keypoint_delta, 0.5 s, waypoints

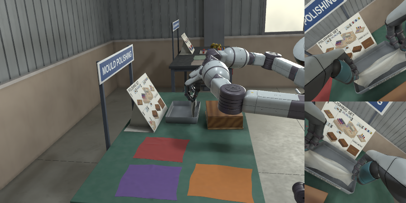R 267 587 1980, 1 100 0, -98 1 22, 0, tips 24 57 152, 30 77 153, 6 60 154. L 221 584 1783, 1 100 0, 98 -1 -22, 0, tips 22 -54 153, 29 -66 153, 6 -61 154. Base. Camera 733, -2 31 95, 100 6 0

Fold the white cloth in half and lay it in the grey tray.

R476521505503499499494499501t500519491i499491497m500493496 L475523506500499500500499500t502478491i500510496m501508496 B500500500
